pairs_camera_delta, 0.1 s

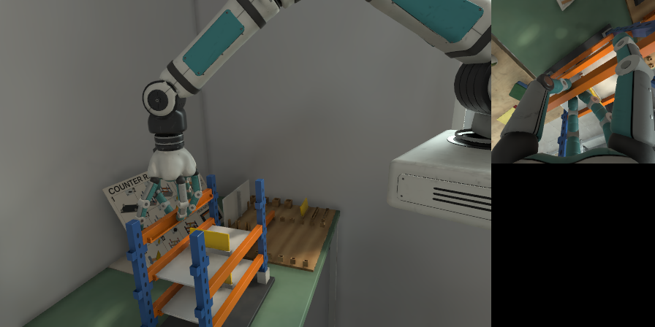R -153 109 698, 3 95 30, 92 9 -38, 19, tips 0 -19 146, 91 -30 144, 10 14 146, -10 13 146, -91 -29 144. Base. Camera 1368, -5 -96 -26

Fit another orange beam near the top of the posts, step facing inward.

position x=+0 y=-1 z=+0 grip=+11 thumb thumb_x=+0 thumb_y=-4 thumb_z=+0 index index_x=+16 index_y=-5 index_z=-10 middle middle_x=+4 middle_y=+5 middle_z=+1 ring ring_x=-4 ring_y=+5 ring_z=+0 little little_x=-15 little_y=-5 little_z=-9
